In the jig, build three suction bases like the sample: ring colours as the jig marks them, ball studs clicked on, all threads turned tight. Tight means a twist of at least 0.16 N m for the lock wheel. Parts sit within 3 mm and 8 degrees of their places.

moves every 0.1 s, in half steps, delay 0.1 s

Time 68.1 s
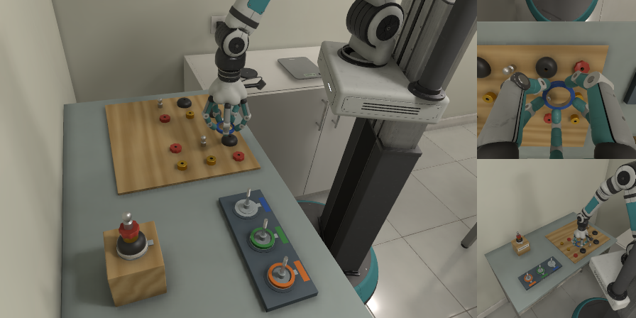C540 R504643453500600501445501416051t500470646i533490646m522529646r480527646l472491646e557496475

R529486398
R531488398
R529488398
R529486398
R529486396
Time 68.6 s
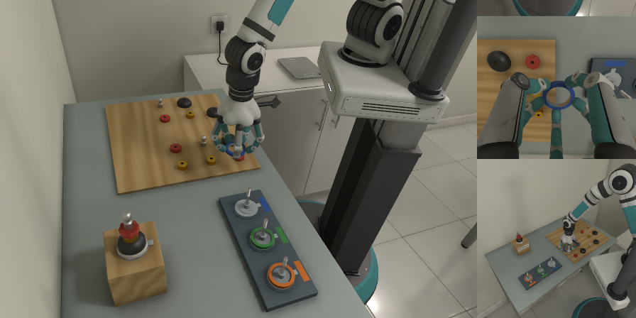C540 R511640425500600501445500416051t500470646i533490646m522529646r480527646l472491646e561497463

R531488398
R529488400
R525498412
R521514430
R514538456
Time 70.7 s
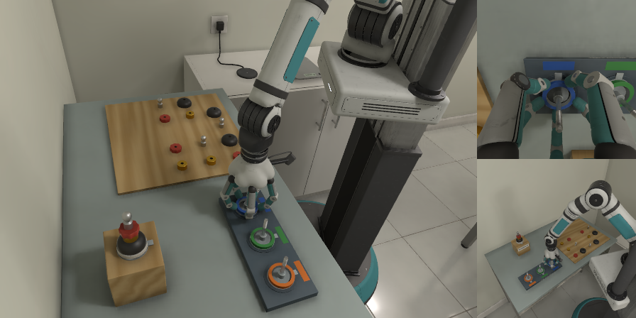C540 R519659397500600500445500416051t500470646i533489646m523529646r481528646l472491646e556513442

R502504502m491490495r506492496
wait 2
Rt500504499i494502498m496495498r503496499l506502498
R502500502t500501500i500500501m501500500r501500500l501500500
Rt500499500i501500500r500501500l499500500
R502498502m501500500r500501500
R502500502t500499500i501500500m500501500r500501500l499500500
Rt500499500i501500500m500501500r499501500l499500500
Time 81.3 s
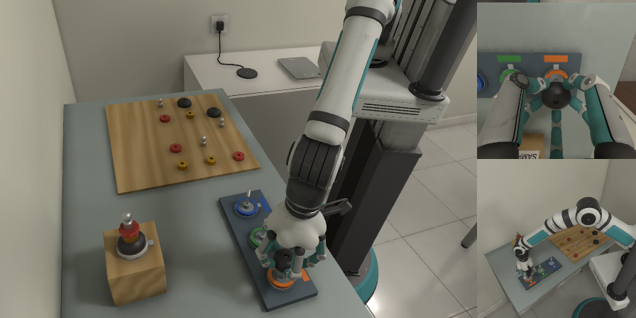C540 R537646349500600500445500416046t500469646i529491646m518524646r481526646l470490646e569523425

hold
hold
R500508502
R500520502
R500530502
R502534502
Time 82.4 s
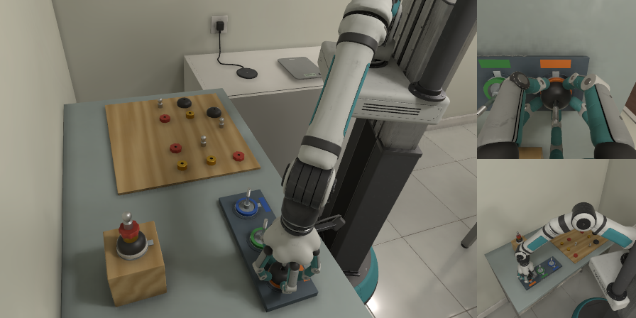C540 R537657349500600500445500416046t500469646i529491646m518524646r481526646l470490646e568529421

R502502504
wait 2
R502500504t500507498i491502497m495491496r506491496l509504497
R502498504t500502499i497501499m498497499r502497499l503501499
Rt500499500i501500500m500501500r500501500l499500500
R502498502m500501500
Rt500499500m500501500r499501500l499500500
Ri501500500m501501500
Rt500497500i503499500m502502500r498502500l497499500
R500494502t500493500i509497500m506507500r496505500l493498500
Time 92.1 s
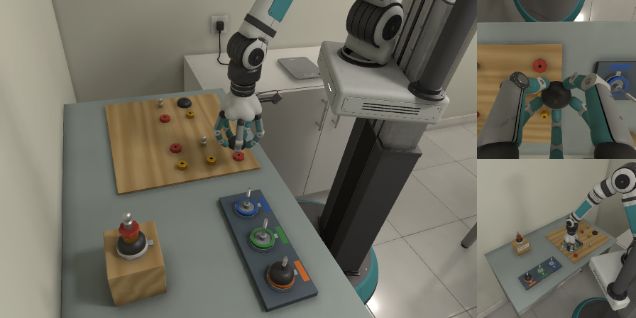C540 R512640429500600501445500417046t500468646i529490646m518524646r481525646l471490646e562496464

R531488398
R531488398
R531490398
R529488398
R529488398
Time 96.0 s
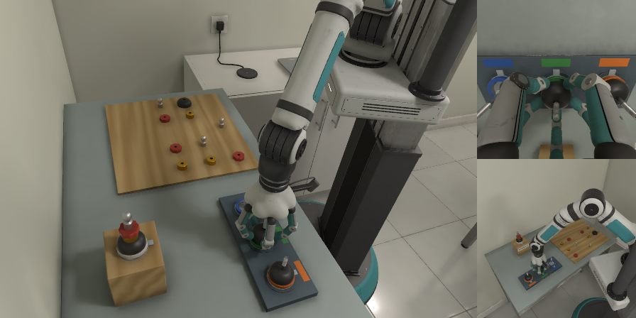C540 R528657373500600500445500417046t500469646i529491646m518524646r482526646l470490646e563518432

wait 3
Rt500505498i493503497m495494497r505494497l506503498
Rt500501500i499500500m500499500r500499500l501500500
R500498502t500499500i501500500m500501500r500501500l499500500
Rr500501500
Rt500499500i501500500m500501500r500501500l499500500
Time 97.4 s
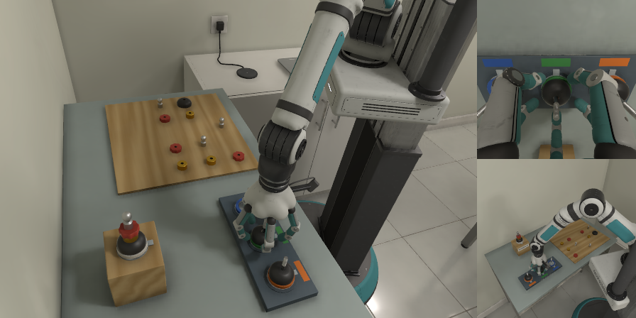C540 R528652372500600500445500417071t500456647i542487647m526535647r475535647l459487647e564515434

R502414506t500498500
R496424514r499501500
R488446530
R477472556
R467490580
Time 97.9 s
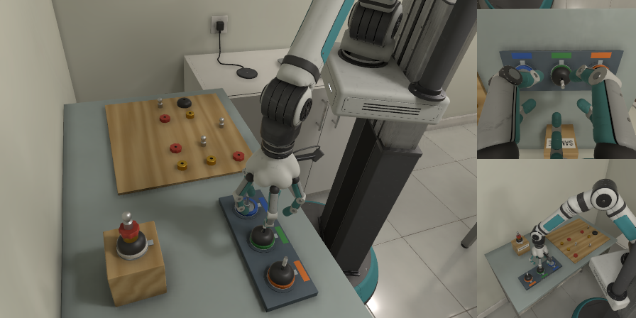C540 R525636379500600500445500417076t500454647i544486647m527537647r473537647l456486647e567505443

R459502596
R457506600
R457508602
R459508602
R459506600
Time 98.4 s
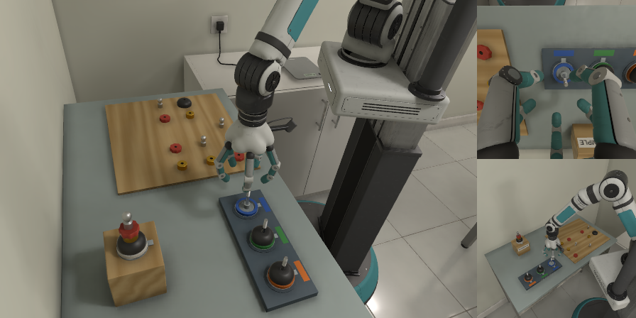C540 R513638405500600499445500417076t500454647i544486647m527537647r473537647l456486647e562500455

R459506600
R457506602
R457508602
R457508602
R459508602
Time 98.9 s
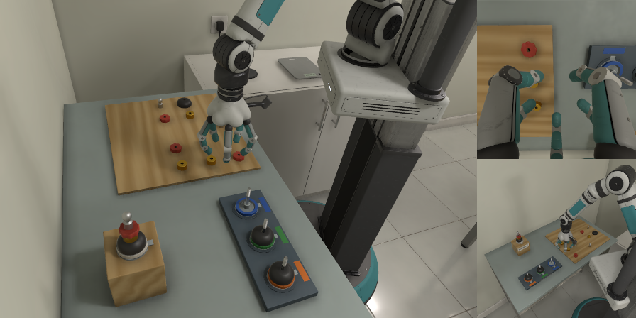C540 R501640432500600499445500417076t500454647i544486647m527537647r473537647l456486647e556499466

R459506602
R459506600
R459508600
R459508600
R459506602
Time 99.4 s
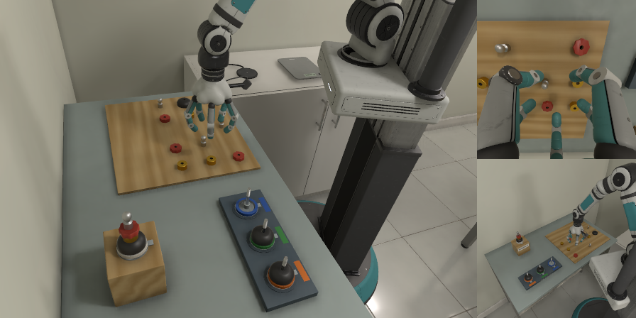C540 R490643459500600499445500417076t500454647i544486647m527537647r473537647l456486647e550500478

R459506602
R457508602
R457508600
R457506600
R459506602
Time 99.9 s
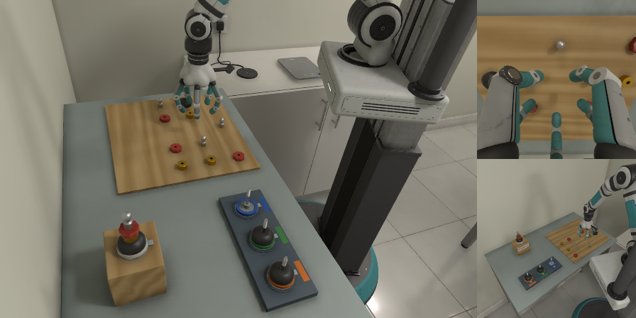C540 R478645486500600499445500417076t500454647i544486647m527537647r473537647l456486647e542504490

R459506602
R459508600
R461512594
R465518586
R475526562
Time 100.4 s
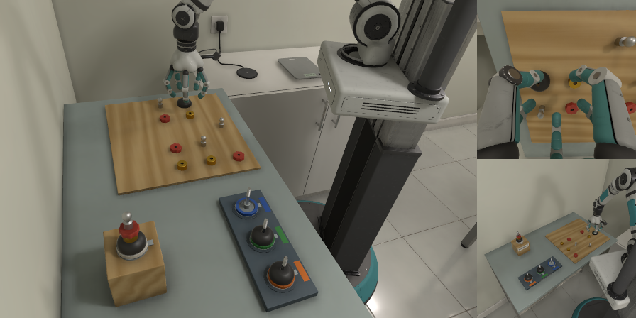C540 R467649512500600499445500417076t500454647i544486647m527537647r473537647l456486647e535511502

R486530538
R496524516
R500514506
R502506500
hold
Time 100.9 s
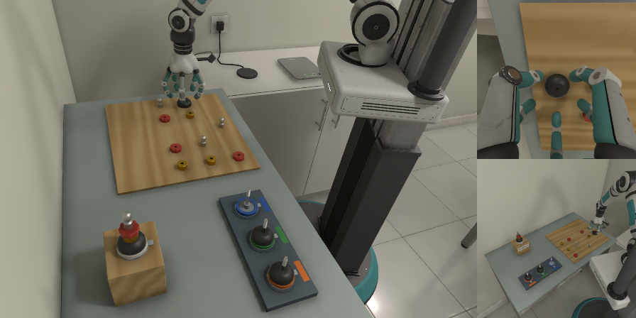C540 R464654517500600500445500417076t500454647i544486647m527537647r473537647l456486647e532516505

hold
hold
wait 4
R504514500t500503500i496501500m497497500r502497500l503501500
R504528500t500505500i495502500m497496500r503495500l505502500
R502532500m497496500
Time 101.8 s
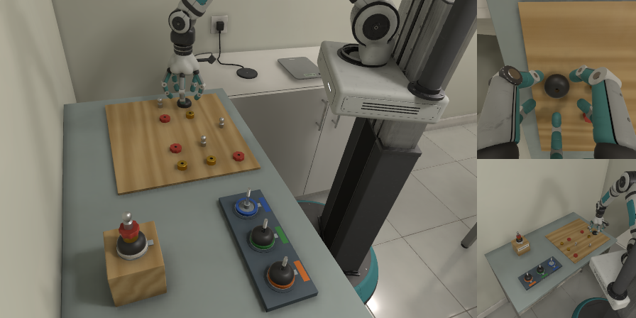C540 R465657517500600500445500417073t500455647i542486647m526536647r474536647l457486647e530517505

R500526500t500505500i495502500m497495500r503496500l505502500
R502518500t500505500i495502500m497495500r503496500l505502500
R502508502t500505500i495501500m497495500r503496500l505501500
R502502502t500505500i495501500m496495500r503496500l505501500
Rt500505500i495501500m496496500r503496500l505501500
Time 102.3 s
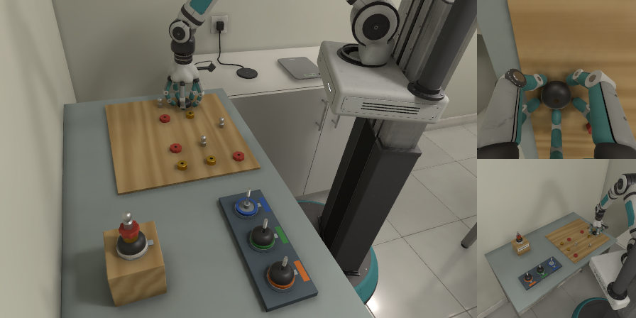C540 R465662517500600500445500417058t500463647i535489647m522529647r478530647l465488647e528520505

Rt500505500i495502500m496495500r503496500l505502500
Rt500505500i495502500m496495500r503496500l505502500
Rt500502500i495502500m496495500r502498500l505502500
Rt500499500i499500500m496494499r500499499l502501500
R502504502t500503499i496501498m497496498r503496498l503501499
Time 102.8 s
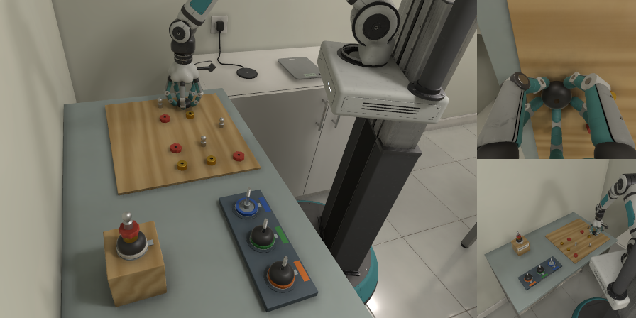C540 R465662517500600500445500417049t500467647i531490647m519525648r480527647l470490647e528520505

R502506502t500507497i491503496m494492495r506491496l508503496
R502508502t500511496i486505494m491488493r509487494l514504494
R502510502t500511496i485505494m490487494r510487494l514505494
Rr509487494
hold
hold
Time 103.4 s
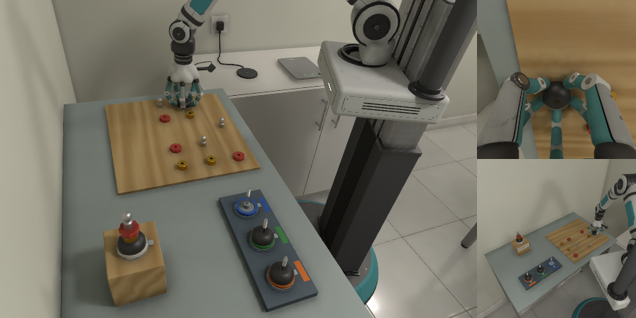C540 R464662517500600500445500417046t500469646i530490646m518525647r481526646l471490646e528521505

R504490502
R506470500
R512452482
R522448460
R533460432
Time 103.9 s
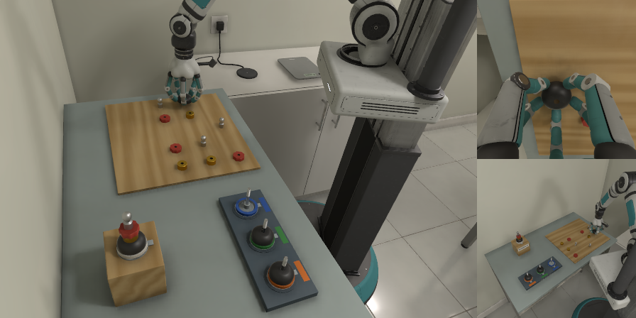C540 R467654513500600500445500417046t500469646i529490646m518525647r481526646l471490646e533514503

R541474410
R547482398
R549484396
R549484398
R549484398
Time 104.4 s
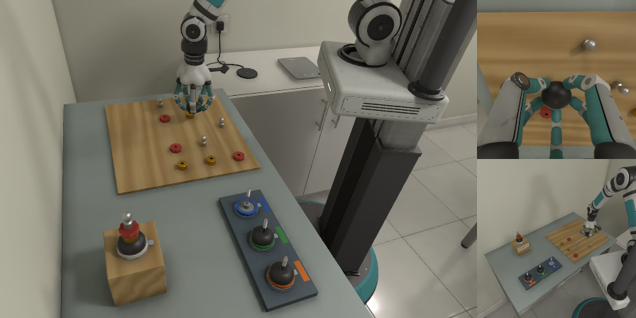C540 R478649486500600500445500417046t500469646i529490646m518525647r481526646l471490646e541505489

R547484398
R547484398
R547484400
R549484400
R549484400
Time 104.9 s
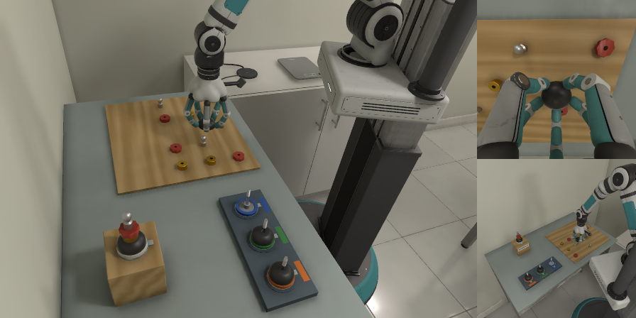C540 R491645458500600501445500417046t500469646i529490646m518525647r481526646l471490646e549500476

R549484400
R547484398
R547484398
R547484398
R547484400
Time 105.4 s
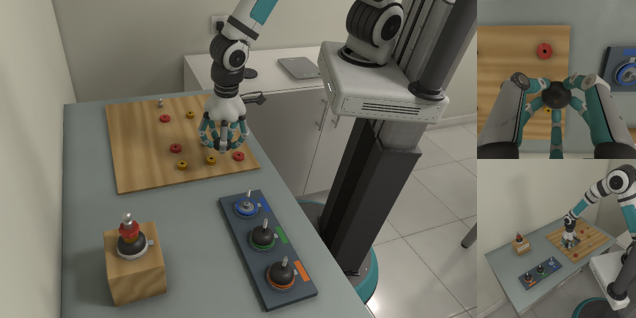C540 R503642430500600501445500417046t500469646i529490646m518525647r481526646l471490646e557499465

R549484400
R549484398
R547486400
R543490408
R535502430i486504494m490488494r509488495l514504494
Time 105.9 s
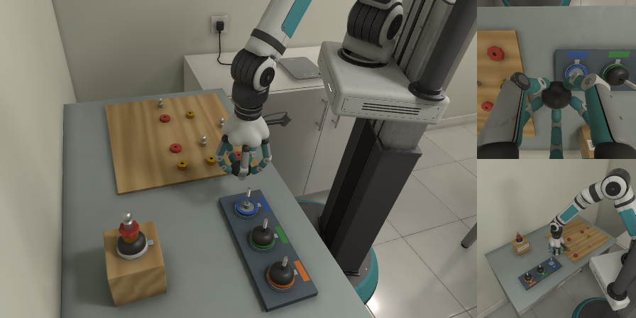C540 R516638403500600501445500417046t500469646i529490646m518525647r481526646l471490646e563501454

R524514454
R512516478
R506514492
hold
hold
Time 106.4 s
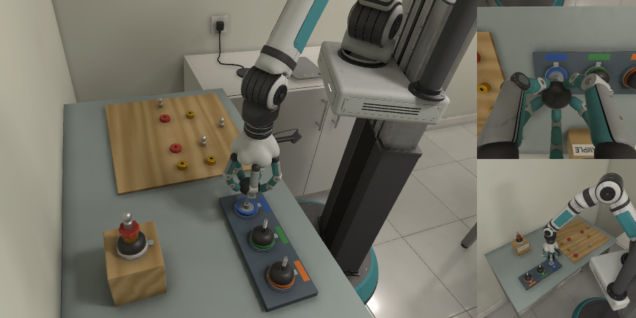C540 R519642396500600500445500417046t500469646i529490646m518525647r481526647l471490646e563503449

hold
hold
hold
R500498504
hold
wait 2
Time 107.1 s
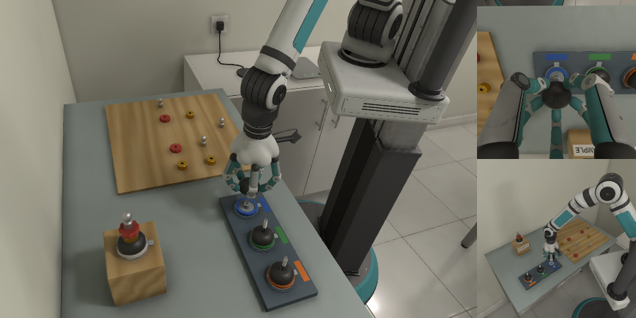C540 R519642396500600500445500417046t500469646i529490646m518525647r481526647l471490646e563503449

R502502502
R502506500
R502510500
R502512502
R502514504
R502512502
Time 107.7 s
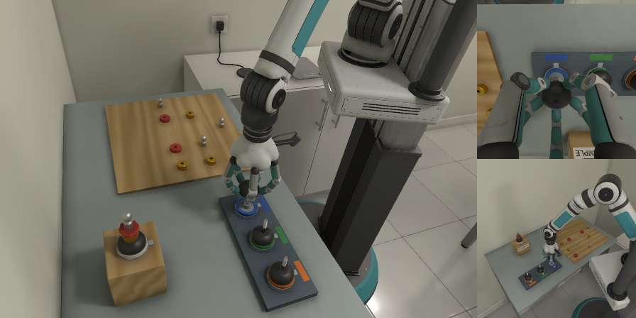C540 R519645396500600500445500417046t500469646i529490646m518525647r481526647l471490646e562505447

R502508502
hold
hold
hold
R502508502
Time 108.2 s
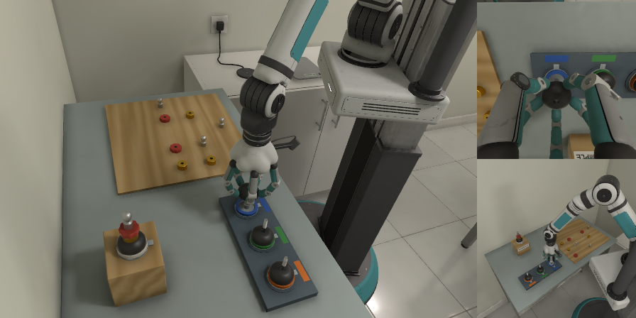C540 R519647396500600500445500417046t500469646i529490646m518525647r481526647l471490646e561506447

R502520502
R502530502
R502534502
R502534502
R502528502
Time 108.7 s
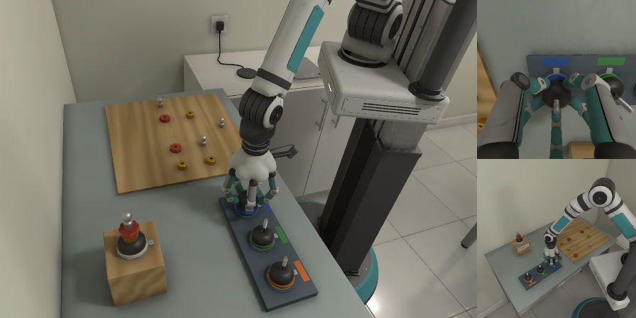C540 R519655396500600500445500417046t500469646i529490646m518525647r481526647l471490646e558510443

R502518502
R502510502
hold
Ri486503494m492488494
hold
hold
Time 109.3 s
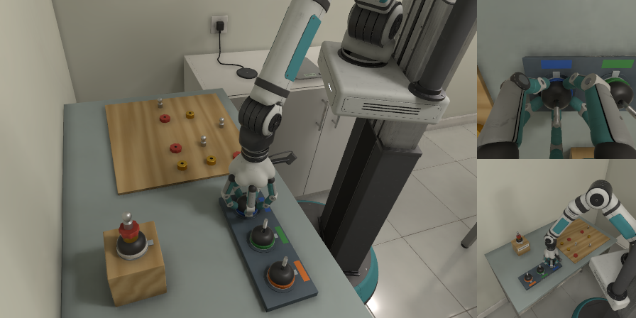C540 R519657396500600500445500417047t500468647i530490646m518525647r481526647l470490646e557512442

Rt500505498i493502497m495494497r504494497l507502497
R502500502t500501500i500501500m499500500r500500501l501500500
R502498502t500499500i501500500m500501500r500501500l499500500
Rr500501500
Rt500499500i501500500m501501500l499500500
R502500502t500499500r499501500
Rt500495500i505498500m503504500r497504500l495498500
R502494502t500494500i505498500m504505500r496505500l494498500
R500472502r498503500l495499500
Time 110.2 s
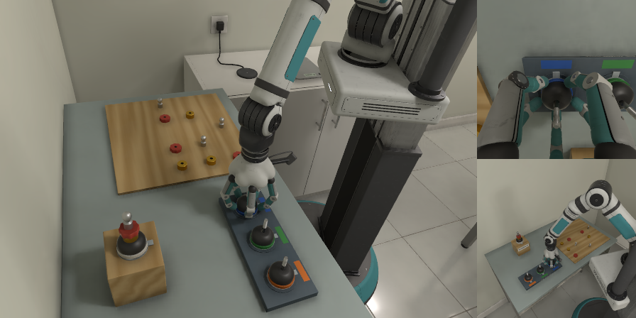C540 R519657396500600500445500417057t500463647i534489647m521529647r478530647l466489647e557512442

R502446502t500498500
R502424502
R502414504
R494426514
R486450528
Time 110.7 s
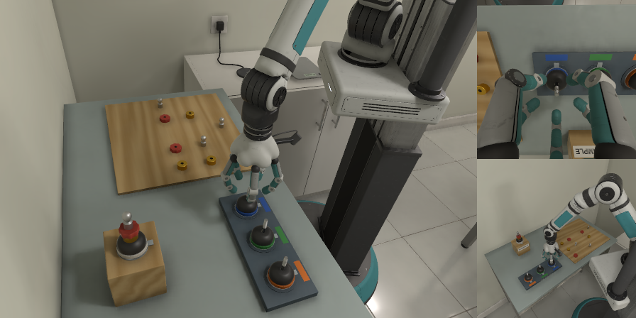C540 R518639397500600500445500417062t500461647i536488647m523532647r477531647l463488647e564502451

R471482552
R459506574
R451522590
R449526595
R449526597
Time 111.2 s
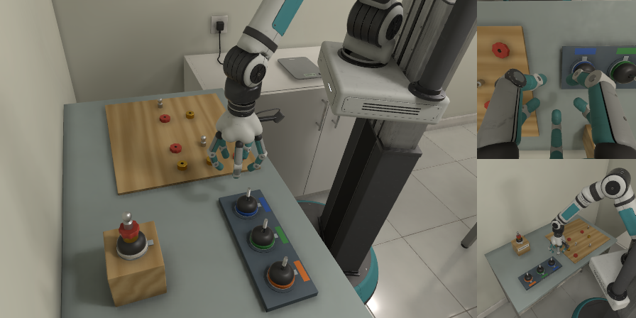C540 R507641416500600500445500417062t500461647i536488647m523532647r477531647l463488647e558500459

R449526595
R451530592
R455534582
R471538558
R484538534
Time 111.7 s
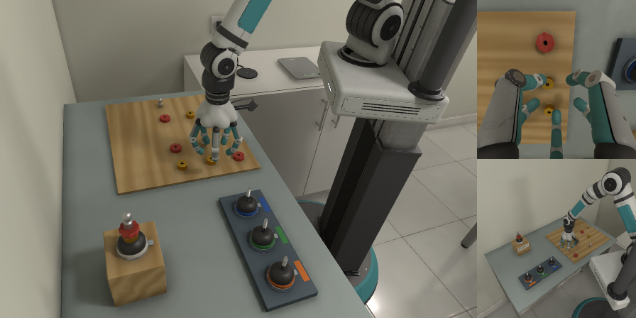C540 R495650438500600499445500417062t500461647i536488647m523532647r477531647l463488647e548504466

R496530516
R500516506
R502506502
R502500502500498500500
hold
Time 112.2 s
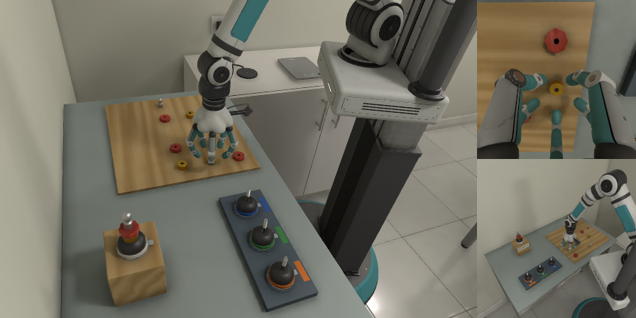C540 R494655440500600500445500416062t500461647i536488647m523532647r477531647l463488647e545507465

hold
R502512502t500502500i498501500m498497500r502497500l502500500
R502526502t500506500i495502500m496495500r504495500l505501500
R502530502
R502524500t500506500i495502500m496495499r504495499l505502500
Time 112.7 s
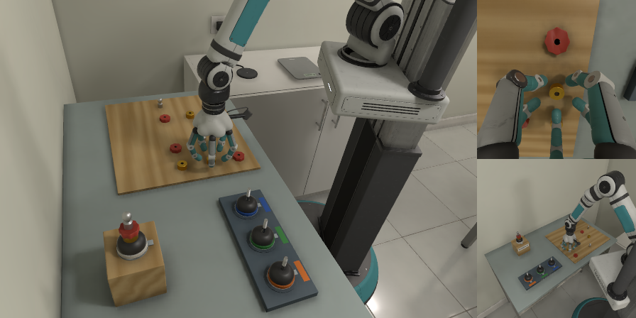C540 R494659440500600500446500416053t500466647i533489647m520528647r480528647l467489647e542510464

R502516502t500506500i495502500m496495499r504495499l505502500
R502506502t500505500i495501500m496495500r504495500l505502500
R502502502t500505500i495501500m497496500r503496500l505502500
Rt500505500i495501500m497496500r503496500l505502500
Rt500505500i495502500m497495500r503495500l505502500
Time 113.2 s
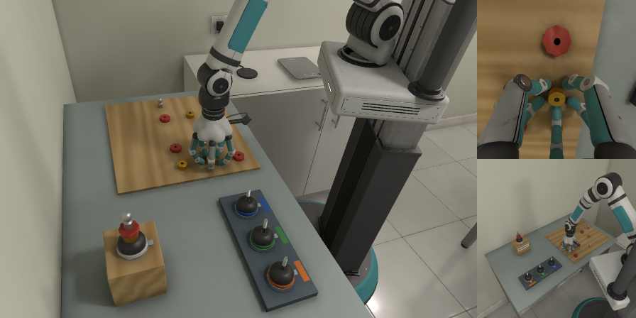C540 R494662440500600500446500416037t500473647i526491647m516522647r485522647l473492647e541512463

Rt500505500i495502500m497495500r503495500l505501500
Rt500505500i495502500m497496500r503496500l505502500
Rt500505500i495502500m496495500r503495500l505502500
Rt500505500i494502500m496495500r503495500l505502500
R502498502t500501500i494502500m496495500r504495500l506502500
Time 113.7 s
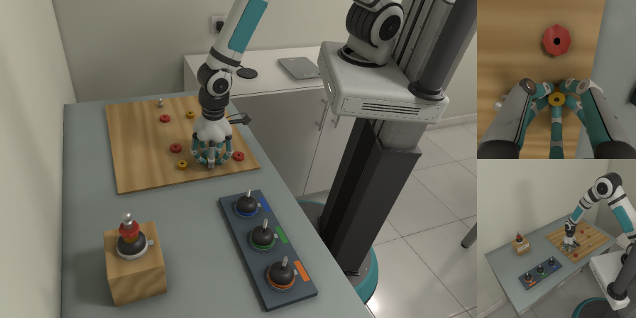C540 R494662440500600500446500416025t500480647i520494647m512516648r488517648l480494647e541511463

Ri499500499m499499499r501499499l506501499
Rt500504498i496501497m497496497r503496497l503501498
Rt500509496i490504494m494491494r507491494l508503495
Rt500513494i484505492m490487491r510487491l513504492
R502494502t500510495i487505494m492489493r508489493l511503494
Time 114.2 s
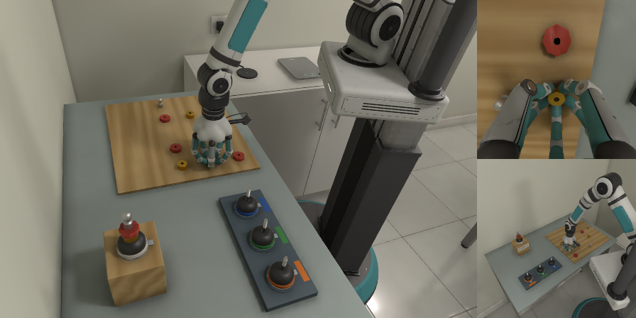C540 R494662440500600500446500416022t500481647i518494647m511515647r488516647l482495647e541512463

R502480502
R502460502
R502434502i489504494
R502418498
R508424486i488505493m492488493r509488493l511503494
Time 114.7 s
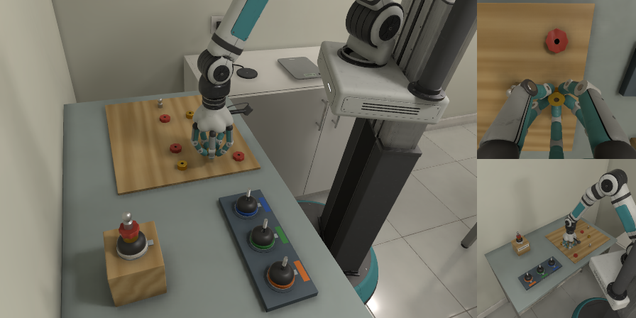C540 R494649440500600500446500416022t500481647i518494647m511515647r488516647l482495646e548504467

R518442468t500510495i487505493l512503494
R529464442t500511495m491487492r510487492l513503493
R539478418
R547486406
R549488402
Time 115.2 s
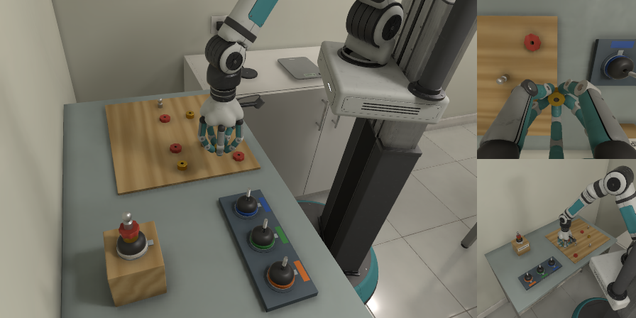C540 R502640422500600500446500416022t500481647i518494647m511515647r488515647l482495646e556500462

R549490404t500512494i485506492m490486491r511486491l514504492
R549490404l515504492
R549488402
R549488402
R549490404
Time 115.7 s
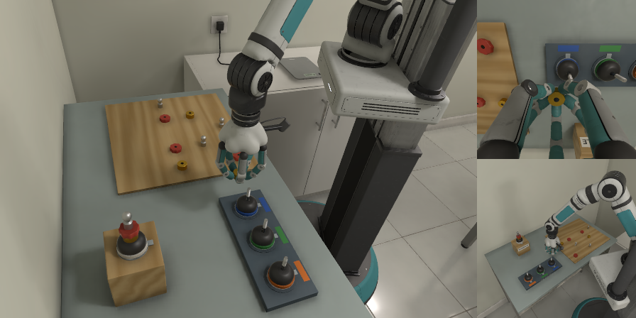C540 R515638395500600500446500416022t500481647i518494647m511515647r489515647l482495646e562503450

R549490404
R547490404
R547488402
R549488402
R549490404
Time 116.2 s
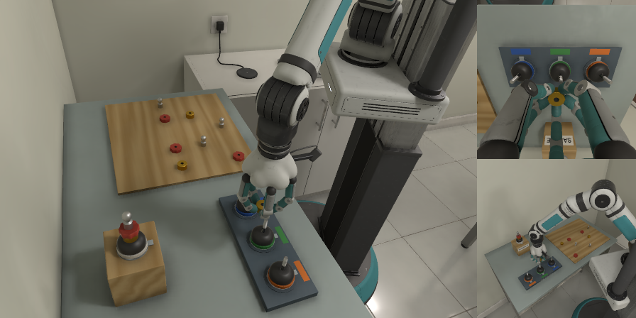C540 R527635368500600500446500416021t500481647i518494647m511515647r489515647l482495646e568509438

R545494410i485507491
R539502420
R527516442
R518526468
R508524488
